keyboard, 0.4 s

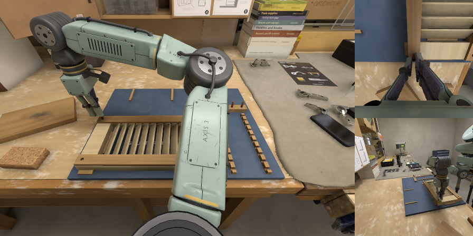R -279 342 393, 0 100 0, 0 0 -100, 7. Base. Head 0 44. Camera 433, 0 69 72, 100 0 0

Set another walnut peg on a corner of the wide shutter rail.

> r2 x7
